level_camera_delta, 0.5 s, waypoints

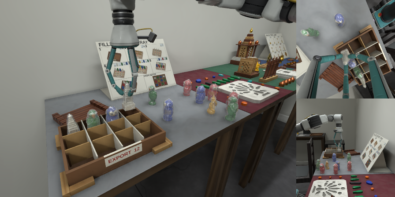R -69 190 477, 0 100 0, -47 0 -88, 21, tips 0 -18 199, 13 8 199, -16 10 200. Base. Camera 320, 0 41 91, 100 1 0

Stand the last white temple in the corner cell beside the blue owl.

R500521499500500500485t500508498i491495497m511492496 B500500500
